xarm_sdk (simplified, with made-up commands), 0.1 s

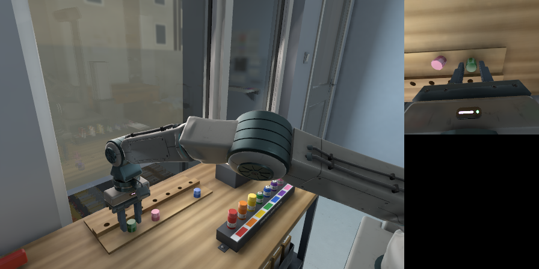R 351 -615 32, 0 -1 -100, 100 0 0, 35. Base. Camera 610 -119 485, -70 -63 -33, -67 74 2
arm.set_servo_cartesian([350.9, -615.2, 32.0, -179.8, 0.3, 90.0])
arm.set_gripper_position(274)
base.move(0.0, 0.0, 0.0)

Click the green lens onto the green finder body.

arm.set_servo_cartesian([351.2, -614.3, 30.8, -179.9, 0.3, 90.0])
arm.set_gripper_position(119)
